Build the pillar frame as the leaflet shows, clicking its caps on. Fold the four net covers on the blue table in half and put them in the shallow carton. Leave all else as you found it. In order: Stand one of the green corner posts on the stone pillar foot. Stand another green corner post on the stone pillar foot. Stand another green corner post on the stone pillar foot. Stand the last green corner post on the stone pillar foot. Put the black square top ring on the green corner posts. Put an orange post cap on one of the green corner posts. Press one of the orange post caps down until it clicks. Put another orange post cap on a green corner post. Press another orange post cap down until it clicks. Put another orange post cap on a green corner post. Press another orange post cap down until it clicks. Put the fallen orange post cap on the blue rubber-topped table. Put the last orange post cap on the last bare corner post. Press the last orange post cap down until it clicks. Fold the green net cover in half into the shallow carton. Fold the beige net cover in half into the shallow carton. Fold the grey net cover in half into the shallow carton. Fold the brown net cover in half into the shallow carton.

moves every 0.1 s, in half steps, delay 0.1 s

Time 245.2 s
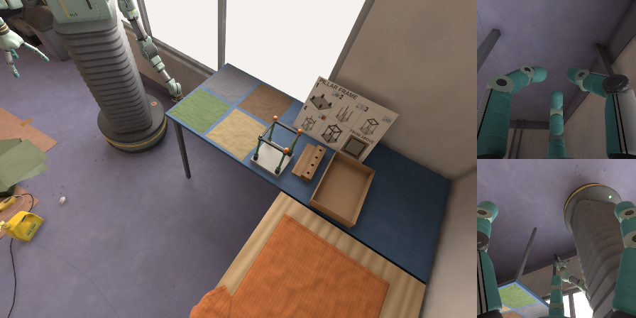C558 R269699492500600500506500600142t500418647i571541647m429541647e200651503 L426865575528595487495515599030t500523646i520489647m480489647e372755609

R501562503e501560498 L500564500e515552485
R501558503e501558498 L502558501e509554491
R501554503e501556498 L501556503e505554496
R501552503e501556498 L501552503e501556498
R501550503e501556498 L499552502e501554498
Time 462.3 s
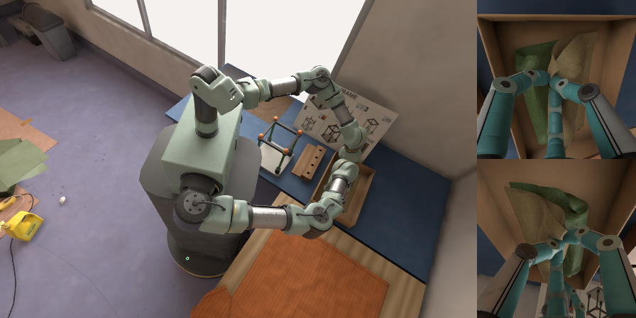C558 R632750372527596511453503588008t500504645i515509645m486508644e572679312 L653749406529596498596471497007t500499646i514490645m486490645e589660450

Le502496492
hold
hold
R498496499
hold
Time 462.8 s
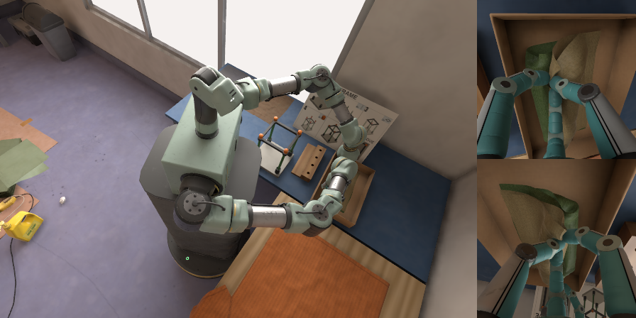C558 R630750373524597510453502588008t500504645i515509645m486508644e572680313 L651750407526597498596474497007t500499646i514490645m486490645e589659450

hold
R498478495502500496500 L499476497500500496500
R503458490503500490500e505474482 L502458492500500491500
R505440487505500487500 L506440489499500486500
R506434485506500485500 L507434488500500484500
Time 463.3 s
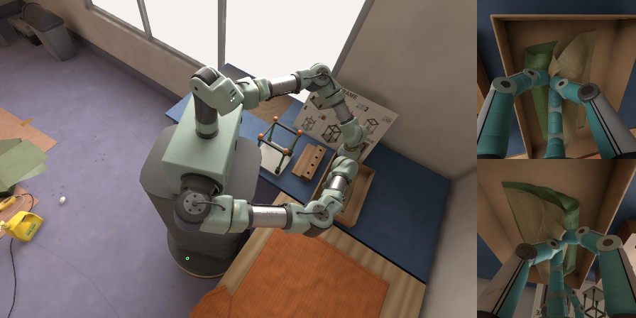C558 R631748373526596511453503588008t500504645i515509645m486508644e572678312 L651747407528596498596472497007t500499646i514490645m486490645e588657450

R505436487505500487500 L505434487500500484500
R505434487505500487500 L505434487499500486500
R507434488506500485500 L507434488497500485500
R510434485506500485500 L509436487497500485500
R524440476506502480500 L524440476495500479500
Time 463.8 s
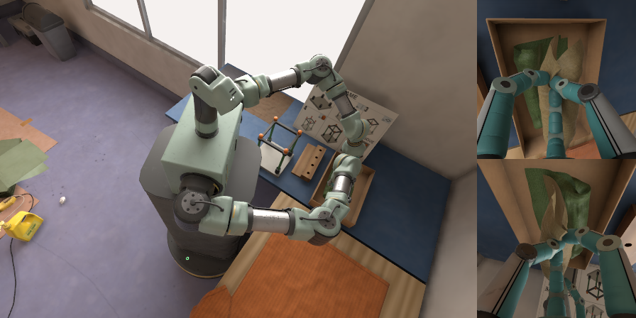C558 R633735371535593514454504588008t500504644i515509645m486508644e573670304 L654735405538593497592462497007t500499646i514490645m486490645e587650453

R539446464504502475500 L538446466495500475500
R553452456504502471500 L553450456494500472500
R559454452504502468500 L558452454494500469500
R559452452504502468500 L561454453494502469500
R559452452504502468500 L560452455492502468500
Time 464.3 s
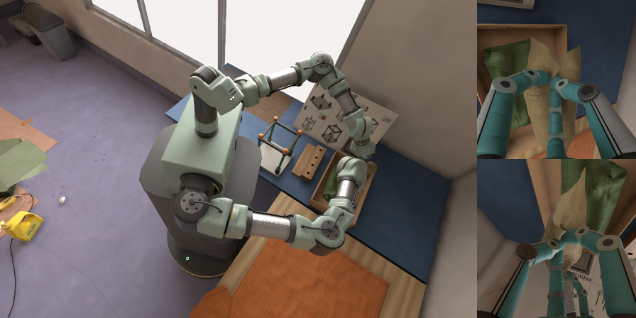C558 R642724364551585516456509589008t500504644i515509645m486508644e572667296 L662724398553585494585447498007t500499646i514490645m486490645e587647451

R559452452504502468500 L560452455492502468500
R559456452503502470500 L558456454491502470500
R562472451502502471500 L560474451494502474500
R566492449500502475500 L565490451492502477500
R568508448498504478500 L568506448492502480500
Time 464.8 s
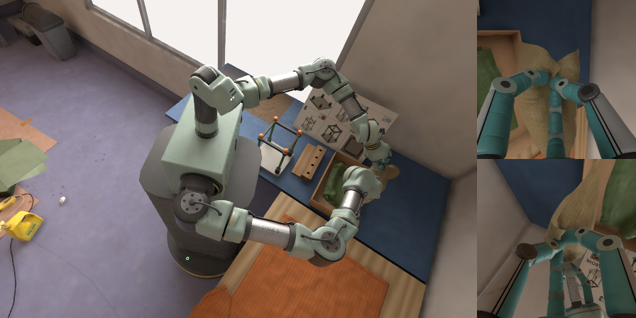C558 R655715355568571517460517590009t500504644i515509645m486508644e571667290 L676715389569572488572431501007t500499646i514490645m486490645e590649445

R569514446497504480500 L570512449492502480500
R568514448497504480500 L568514448492502480500e523550419
R566514449495504479500 L566512449492502482500
R566512449495504479500 L566510449492502482500
R562516451497504480500 L562514451493502483500
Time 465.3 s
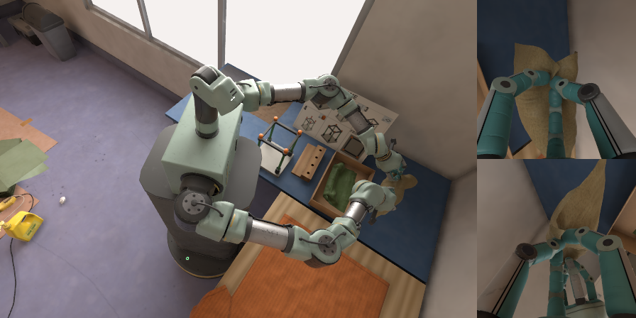C558 R671718345578561514465524590009t500504644i515509645m486508644e571674290 L691717378577561484563422504007t500499646i514490645m486490645e594658432

R544528464499502486500 L544528464496500486500
R522542480 L522542480498500492500
R504552493 L504552493
R496554498 L496554500
R494556499e498532529 L493556501
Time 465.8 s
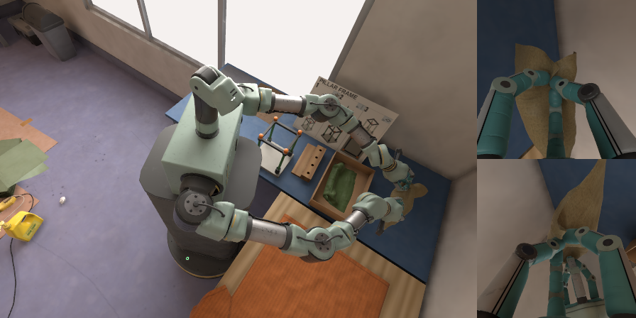C558 R680724338583554512468528590009t500504644i515509645m486508644e570681295 L701724372582555481556418506007t500499646i514490645m486490645e595668419

R494554499 L492554502
R494540499 L492538498
hold
hold
L490498502
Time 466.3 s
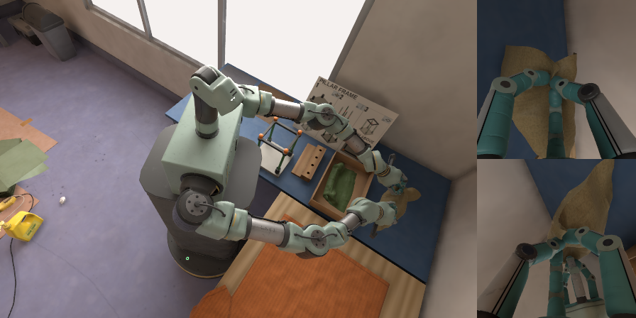C558 R680734338583554512468528590009t500504644i515509645m486508644e569686298 L701734372582554481556418507007t500499646i514490645m486490645e594676415

R494496499
hold
hold
hold
hold
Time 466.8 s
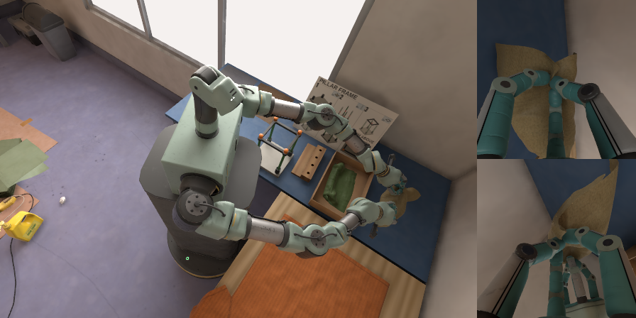C558 R680734338583554512468528590009t500504644i515509645m486508644e569687298 L701734372582554481556418507007t500499646i514490645m486490645e594676415

R492494498 L488494501
hold
hold
hold
L491496500
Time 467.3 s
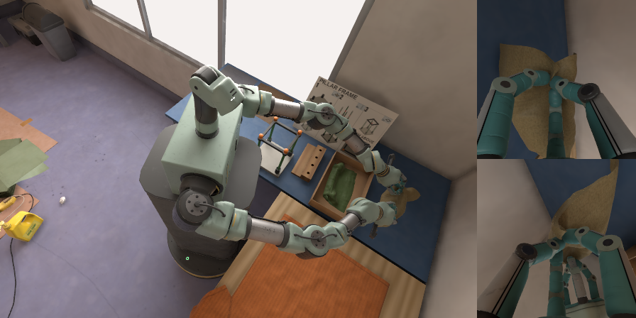C558 R680734338583554512468528590009t500504644i515509645m486508644e569686298 L700734372582554481556418507007t500499646i514490645m486490645e594676416

hold
hold
hold
hold
R478504511499500506500 L476504512502500505500
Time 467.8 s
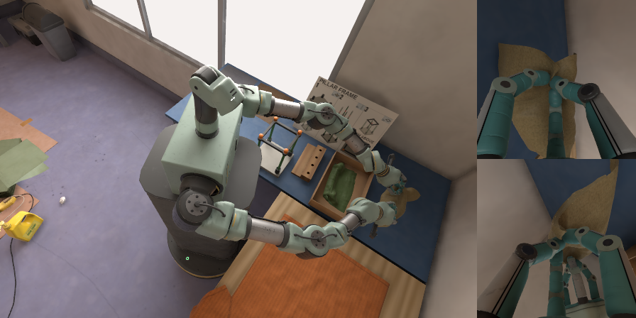C558 R680734338583554512468528590009t500504644i515509645m486508644e569686298 L700734372582554481556418507007t500499646i514490645m486490645e594676416

R461512522501498512500 L458512523505500512500
R446520533500498516500 L444520533506498514500
R443522535501498519500 L439522538507498517500
R442522537501498519500 L439524538507498517500
R443522535503498520500 L442522537507498517500
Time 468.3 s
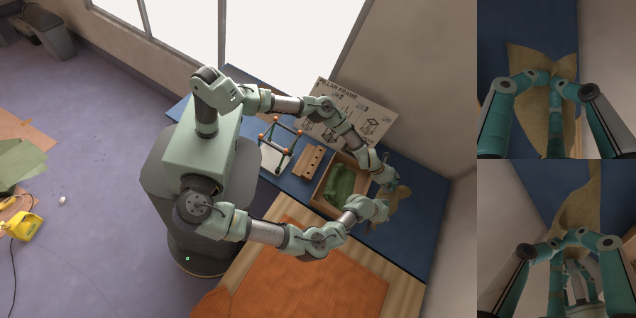C558 R673737342579560513466526590009t500504644i515509645m486508644e569686296 L694737376578560483562421505007t500499646i514490645m486490645e594673425

R443522535503498520500 L443524535507500517500
R443524535503498520500 L443524535506500519500
R443524535501496519500 L443524535508500520500e498484526
R444524536500496521500 L443522535508498520500e497482523
R448526534499498522500 L446524533508498520500e500486513
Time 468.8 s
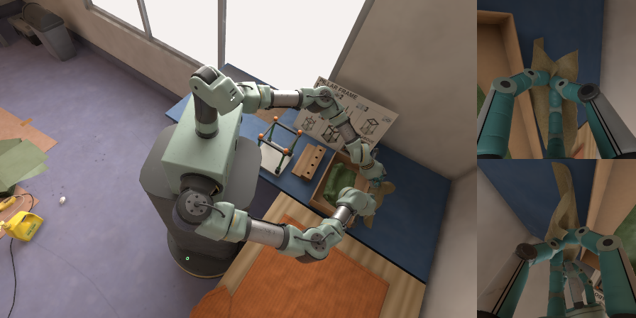C558 R662743350570570515461519590009t500504644i515509645m486508644e569687295 L682743384570570487571430502007t500499646i514490645m486490645e593670434

R452526531499498522500 L452526531507498522500
R455526528498498524500 L455528528506500523500
R456528527498498524500 L456528527506500523500
R456528527498498526500 L455530526506500523500
R456528527496500525500 L456528527506498523500
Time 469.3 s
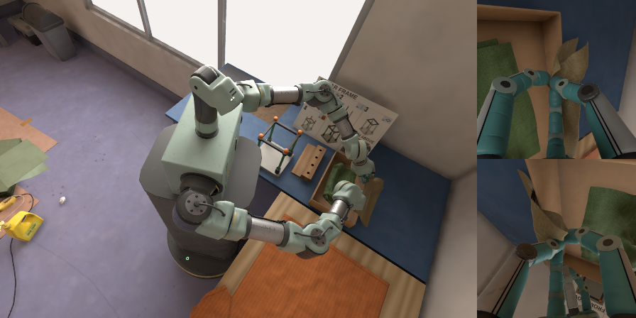C558 R652749357557580516457513589009t500504644i515509645m486508644e569686299 L673749391559580491581441499007t500499646i514490645m486490645e592667438

R458524528497500523500 L458524528506498523500
R458518528495500522500 L459518526506500523500
R460514524496498520500 L460514524505500521500
R460512524496498520500 L461512522505500521500
R463512523496500520500 L460512524505500521500
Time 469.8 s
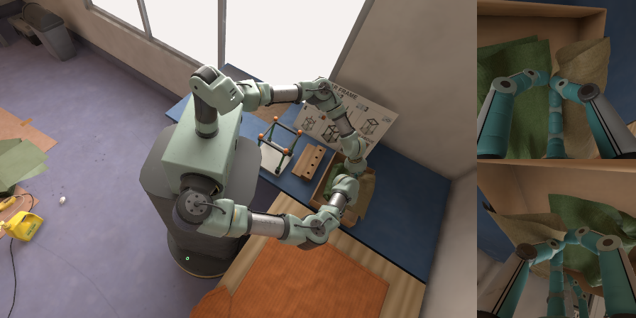C558 R644755363543589514455508589009t500504644i515509645m486508644e570686305 L665755397545589494589455498007t500499646i514490645m486490645e592666441

R462510525496500520500 L462510525505500521500
R465506522497500519500 L465506522503500520500
R469502520496500516500 L467502519502500517500
R471498516496500516500 L471498516502500517500
R473496517494500515500 L472496514503500515500
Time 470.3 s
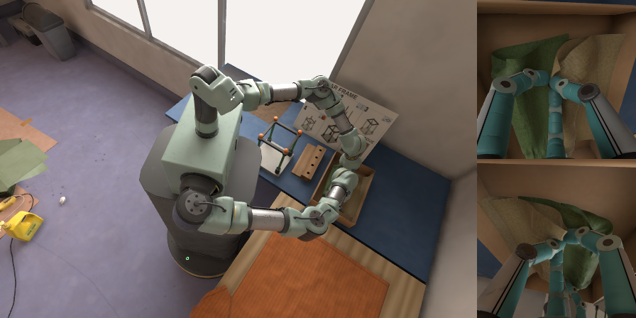C558 R637758367530595511454504589008t500504644i515509645m486508644e570685312 L657757402532595497595468497007t500499646i514490645m486490645e591666443

R474496515496500516500 L474494515503500515500
R474496515494500515500 L476494515503500515500
R479496509 L481496510
L488496505
hold
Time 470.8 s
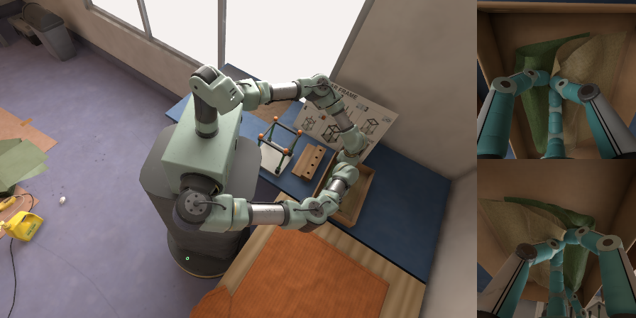C558 R632758371520598508453503588008t500504644i515509645m486508644e570684318 L653757405522598498598478496007t500499646i514490645m486490645e591666445

hold
hold
hold
hold
L501496498
hold
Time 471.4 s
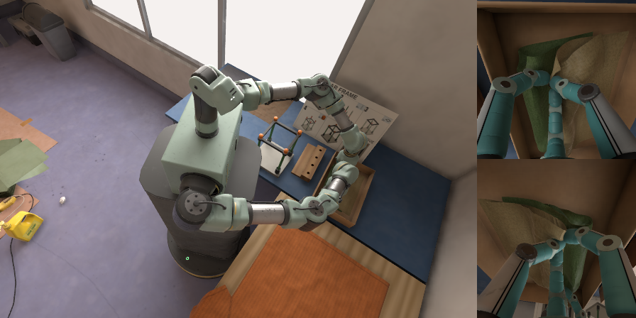C558 R632758371520598507453503588008t500504644i515509645m486508644e571684318 L652757405521598499598479496007t500499646i514490645m486490645e590666445

hold
hold
hold
hold
R496496500502500501500 L492494502499500506500
R493496501501500503500 L487492507501500512500
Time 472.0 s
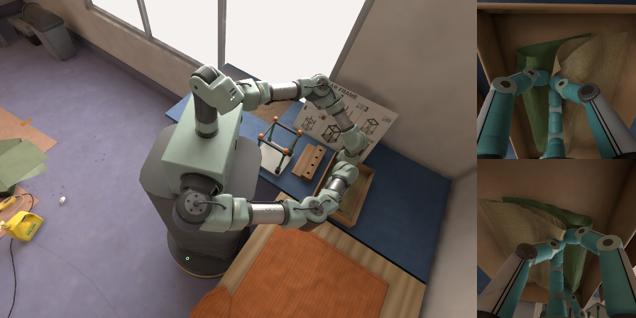C558 R632758371520598507453503588008t500504644i515509645m486508644e570684318 L653757405521598499598479496007t500499646i514490645m486490645e591666445

R492496502 L483488511500500516500
R492496502498500504500 L482488513502500517500
R493496501 L482486513501500519500e503498486
R493494501 L482488513501500519500
R491496500499500502500 L483488511501500519500
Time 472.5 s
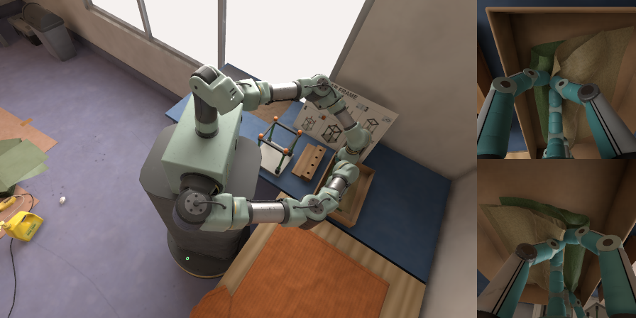C558 R631758372518598507453502588008t500504644i515509645m486508644e570683320 L649756408510600499599490496007t500499646i514490645m486490645e591666444

R491494500 L481488510502500517500
R493496501499500502500 L486490506502500513500
hold
hold
L496496500
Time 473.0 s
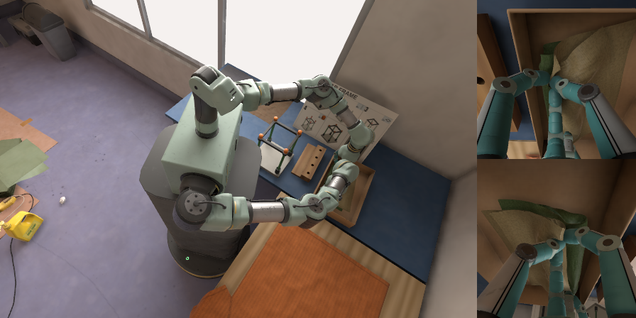C558 R631758372517598506453502588008t500504644i515509645m486508644e570683321 L647755410500600500600500496007t500499646i514490645m486490645e591665443

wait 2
R496498495 L502500496499500493500
R498498495501500498500 L507502490499500488500
R499500493502500496500 L511504488499500481500
R498500495503500495500 L510506485499500481500
R498500495503500495500 L512506486498500478500
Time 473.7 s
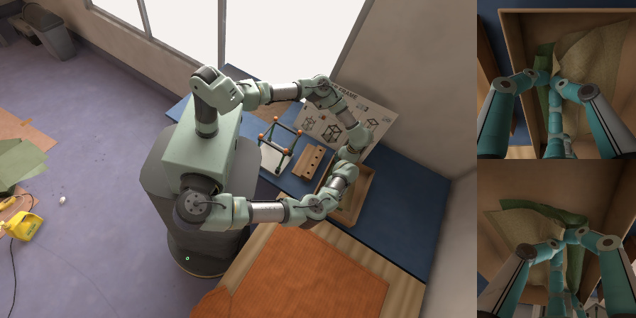C558 R631758372518598507453502588008t500504644i515509645m486508644e570683320 L649756409507600500600493496007t500499646i514490645m486490645e591665443

R498498495503500495500 L512506486497500480500
R499498493503500495500 L512506486500500479500
R499500493 L512506486500500479500
R499500493502500496500 L511506483500500479500
R498500495502500496500 L511504483497500480500
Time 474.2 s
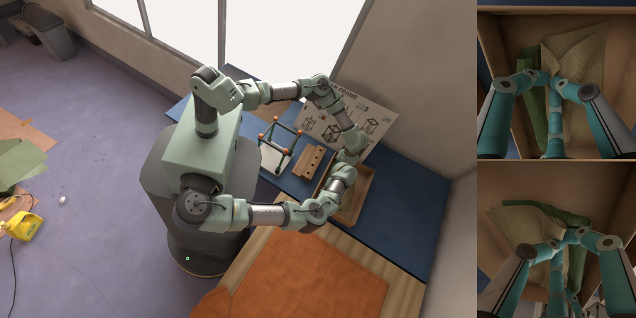C558 R631759371521597508453502588008t500504644i515509645m486508644e571684317 L652758406521598499598479497007t500499646i514490645m486490645e591665445

R498498495
hold
hold
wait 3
R499496497
hold
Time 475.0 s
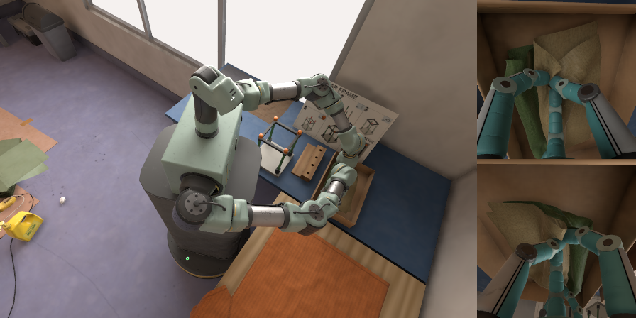C558 R632759371522597509453502588008t500504644i515509645m486508644e570685316 L654758404527596497596472497007t500499646i514490645m486490645e590666445

hold
R496498498
R496498498499500497500
hold
hold
R502498501 L501498503
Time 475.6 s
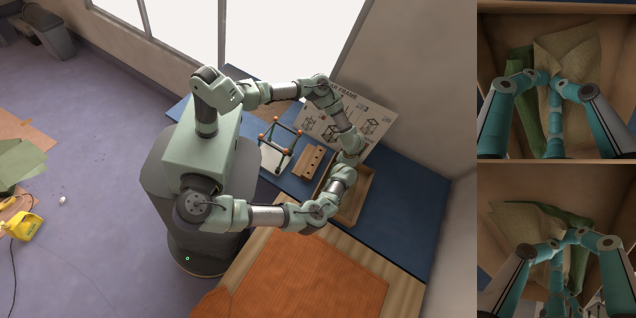C558 R632759371523597509453503588008t500504644i515509645m486508644e570685316 L654758404527596497596472497007t500499646i514490645m486490645e590666445

R506498506 L504498509
R508498511 L507500513
R510498512502500501500 L508500515503500499500
hold
R501498503
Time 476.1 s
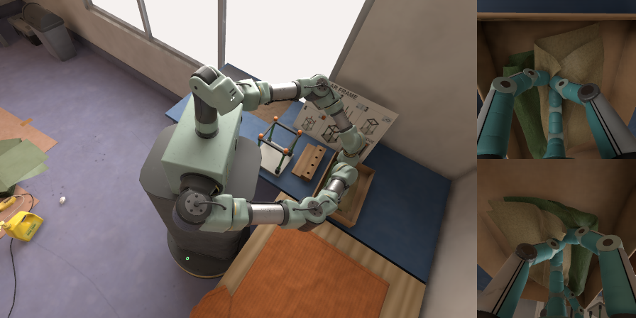C558 R634759372523597509453503588008t500504644i515509645m486508644e570685319 L655759406527596498596472497007t500499646i514490645m486490645e590667446

hold
hold
hold
Rt500500499 Lt500497498i496504498m502503499
Rt500490501i499499500m499501501 Lt500507500i500502500m499501500
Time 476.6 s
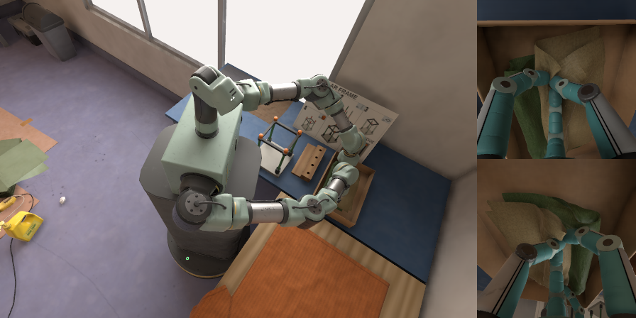C558 R635759373522597509453502588008t500504644i515509645m486508644e570685321 L656759407528596499596472497007t500499646i514490645m486490645e590667445

Rt500479502i502501501m496502502 Lt500518501i503500501m496500501
Rt500477502i503503502m496503502 Lt500521501i504499502m495499502
Rt500483501 Lm496498502
Rt500492500
Rm499501501 Lt500502500
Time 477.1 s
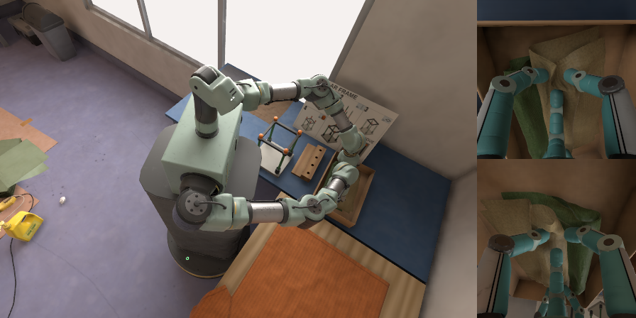C558 R635759373522597509453502588024t500480646i517510646m483510646e570685321 L656759407528596498596472497025t500520647i517490647m482490646e590667445

hold
hold
hold
Rt500500501
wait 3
R493482492 L496482498e500490496
R489468487 L496466500e500480500
R487454482 L494454499e501474503
R485450481 L494450499e500476504
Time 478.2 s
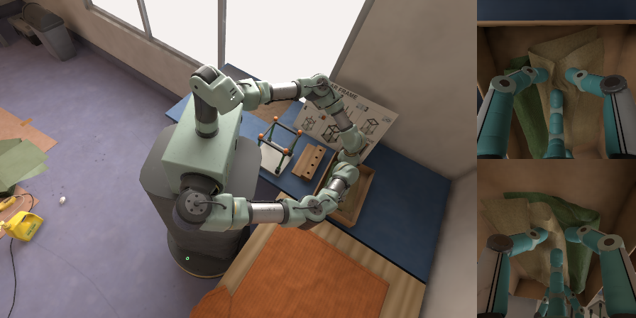C558 R634758372523597509453502588026t500479647i518510646m482511647e570684319 L656757407528596498596472497026t500521647i518490647m482489647e590665445

R485452481498500499500 L492452498e499478506
R486448484 L494448499
R485448490501500498500 L491446500
R486440497502500496500 L489440503499500497500
R483422502504500493500 L486422506500500496500
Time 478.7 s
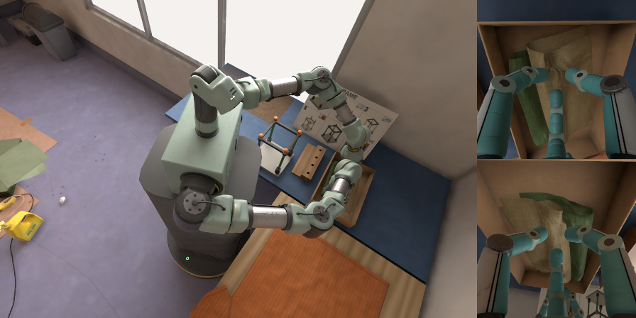C558 R632748369523597509453503588026t500479647i518510646m482511647e572678311 L655748407528596498596472497026t500521647i518490647m482489647e589659448

R483400507505500491500 L483402507499500493500e484440526
R480388508506500489500 L479386509500500491500
R479386509506500489500 L479384509500500491500
R480398508505500491500 L481398510
R484420505 L486420506500500496500
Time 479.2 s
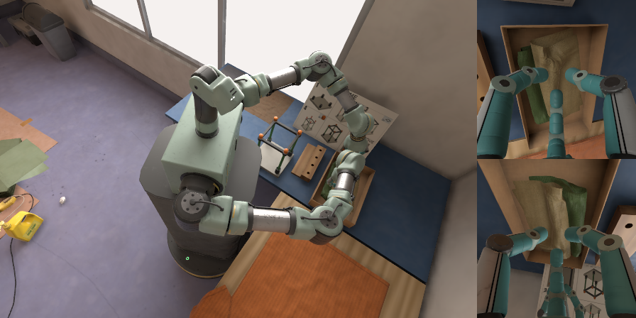C558 R629730370529595512454503589026t500479647i518510646m482511647e573667304 L652729409533595498594467497026t500521647i518490647m482489647e585646455

R490450502502498496500 L489452503
hold
hold
hold
hold
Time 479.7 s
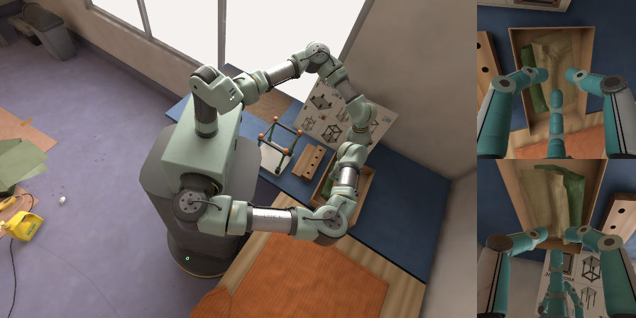C558 R628719371532594513453503588026t500479647i518510646m482511647e573661302 L651719410534594498594466497026t500521647i518490647m482489647e583641458

hold
R487490486498498499500t500492500i507504500m493504500 L479478480498494499500t500508500i508496500m493496500
R477484472496496500500t500484500i515509500m486508500e497480476 L462462461496490500500t500516500i515491500m486492500
R464474449492494498500t500483500i516509500m485509500 L448448445494488499500t500517500i516491500m485491500
R453466432488490498500 L442444439494486499500
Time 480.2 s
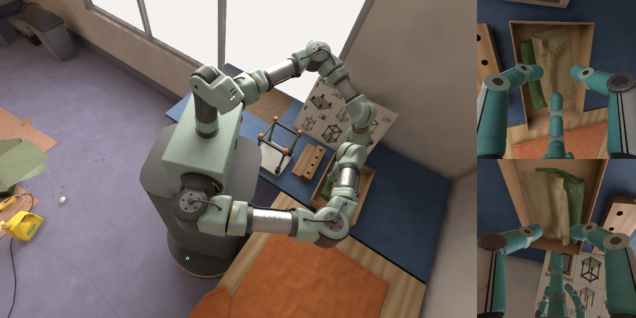C558 R626718369532594512452505588046t500468647i526515647m473516647e573660300 L648716406535594498594465500046t500532647i527485647m474485647e582639458

R445462421486488497500 L440444439493486501500e499472486
R441460419486486497500 L440444439491486500500
R443460420486486497500 L443444440491486500500
R443460420485486499500 L444446443491486500500
R444460418485488499500 L446456453493488501500
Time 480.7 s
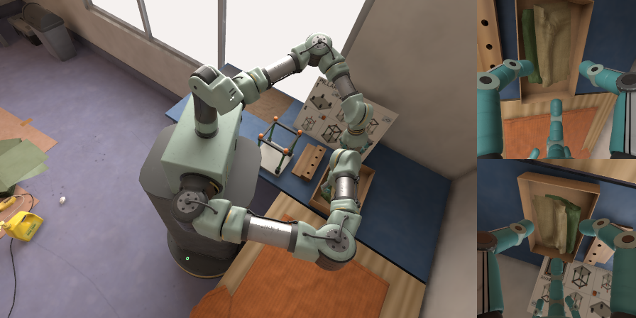C558 R615711353533594506445514582063t500460647i535520646m466520647e570650286 L636705394536593496593465511064t500540647i535480647m466480647e581631456

R442460417485488499500 L446470462496490500500
R442460417486488497500 L436478466496490500500
R441460419486486497500 L424478464494488499500
R441458419486486497500 L412476460493486501500
R441460419485486499500 L406474459491486500500
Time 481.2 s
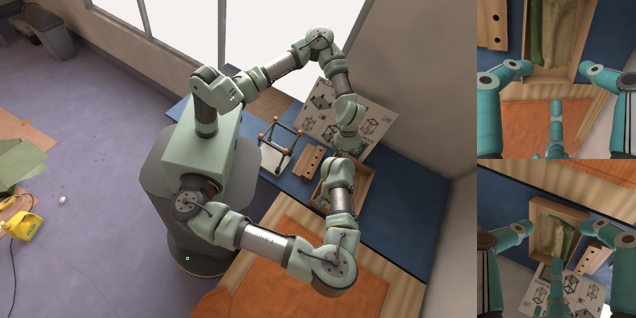C558 R604703337535594500438523575064t500460647i535520646m466520647e563641272 L624699386536593495592466521064t500540647i535480647m466480647e579624453

R442460417485488499500 L406474459491486500500
R445462421485488499500 L409476458491486500500
R453466432488490498500 L421480465493488501500
R462472448489492499500 L438484472496490500500
R477482467 L461490484
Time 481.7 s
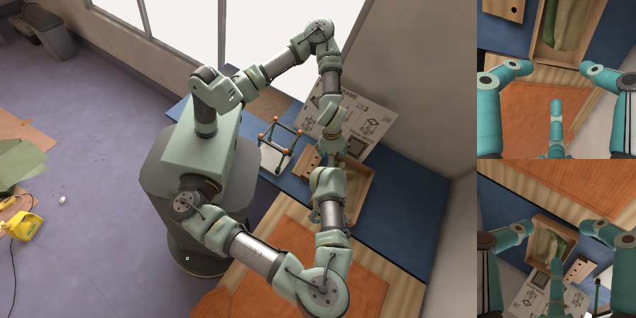C558 R593696321537593494432531567064t500460647i535520646m466520647e553633259 L606695378537593493589467531064t500540647i535480647m466480647e576614448

R488490484
hold
hold
hold
L497496501
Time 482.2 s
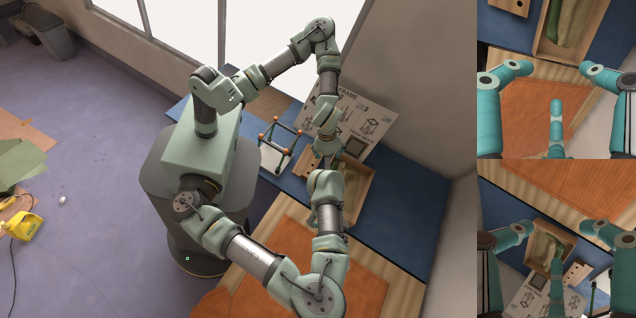C558 R592694318537593492431533565064t500460647i535520646m466520647e549631256 L603694377537593493588467533064t500540647i535480647m466480647e575612445

hold
hold
R498498504
hold
hold
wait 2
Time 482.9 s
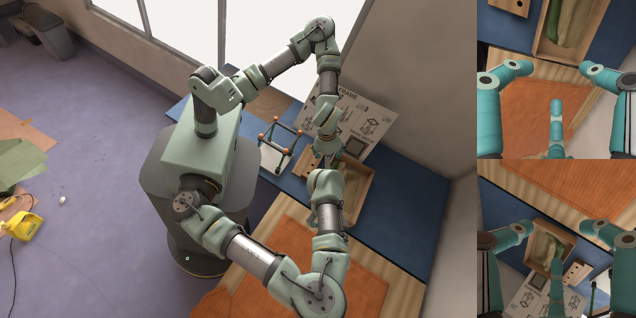C558 R592694318537593492431533565064t500460647i535520646m466520647e550631256 L603694377537593493588467533064t500540647i535480647m466480647e575612445

B499500501
B493501506
B481502516
B466503527
B453503538
B443503546
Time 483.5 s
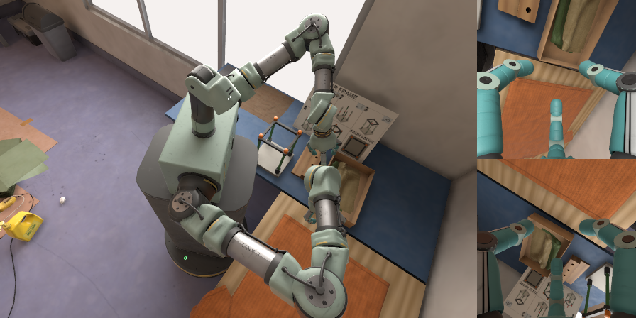C558 R589695324536593494429532562064t500460647i535520646m466520647e547631261 L598695383537593495587468537064t500540647i535480647m466480647e565611451

B436504551
B434504552
B437504551
B443503547
B451503540
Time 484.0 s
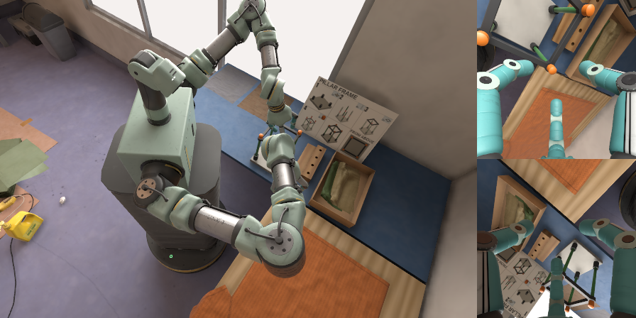C558 R560694351538592500419533549064t500460647i535520646m466520647e534631281 L559693410538592501579467552064t500540647i535480647m466480647e518611471

B462502530
B476502519
B490501509
B499503508
B501506516
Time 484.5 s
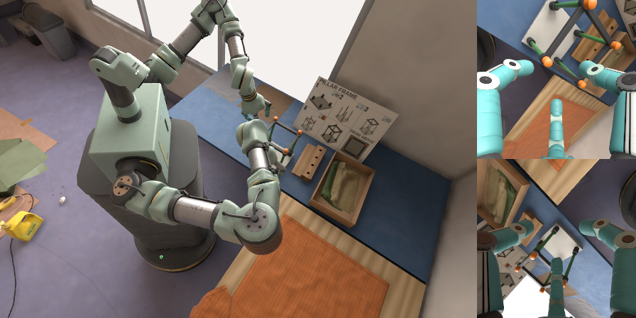C558 R545694362538592504415533541064t500460647i535520646m466520647e525631290 L537693421538592505574467559064t500540647i535480647m466480647e491612478

B500511529
B499515540
B498519551
B498522560
B497525568
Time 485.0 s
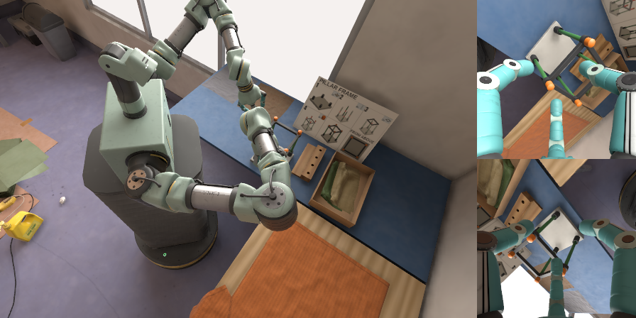C558 R546695380537593508411533531064t500460647i535520646m466520647e533631307 L532694438537593509567467567064t500540647i535480647m466480647e478611490

B497528574
B497529578
B497530582
B497531583
B497531583
